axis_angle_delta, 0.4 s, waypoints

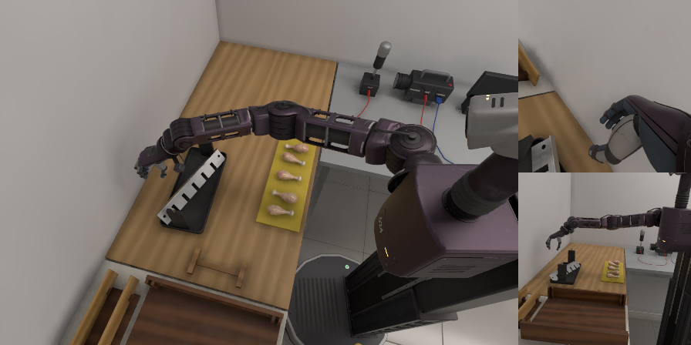R 705 -238 1080, 12 6 -99, 99 5 12, 35, tips 12 15 105, 18 63 105, 3 63 105, -10 63 102, -23 65 92. Base. Camera 401 223 1856, -1 -52 -85, -100 -1 1

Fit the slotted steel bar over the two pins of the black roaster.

position: 0.6 0.4 -0.3; rotation: -0.42 0.91 0.07 0.4; gripper: 3.5; thumb: 0.0 0.0 0.0; index: 0.0 0.1 0.0; middle: 0.0 0.0 0.0; ring: 0.0 0.0 0.0; little: 0.0 0.0 0.0
base: 0.0 0.0 0.1
